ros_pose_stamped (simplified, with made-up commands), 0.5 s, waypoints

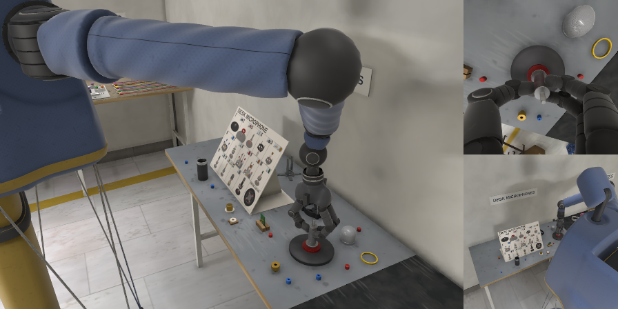R 639 -502 74, 1 -9 -100, 29 -95 9, 13, tips 0 -21 159, 15 15 160, -15 15 160. Base. Camera -54 -1106 797, 49 74 -45, 82 -57 -3
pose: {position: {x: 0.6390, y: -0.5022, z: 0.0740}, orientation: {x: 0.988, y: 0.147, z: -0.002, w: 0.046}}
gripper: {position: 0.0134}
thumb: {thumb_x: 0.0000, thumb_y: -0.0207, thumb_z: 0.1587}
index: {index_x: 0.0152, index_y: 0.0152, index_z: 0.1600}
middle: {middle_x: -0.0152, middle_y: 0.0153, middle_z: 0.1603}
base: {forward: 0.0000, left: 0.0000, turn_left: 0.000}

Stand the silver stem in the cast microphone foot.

pose: {position: {x: 0.6396, y: -0.5031, z: 0.0735}, orientation: {x: 0.995, y: -0.089, z: -0.014, w: 0.047}}
gripper: {position: 0.0000}
thumb: {thumb_x: 0.0000, thumb_y: -0.0134, thumb_z: 0.1557}
index: {index_x: 0.0152, index_y: 0.0074, index_z: 0.1555}
middle: {middle_x: -0.0152, middle_y: 0.0065, middle_z: 0.1556}
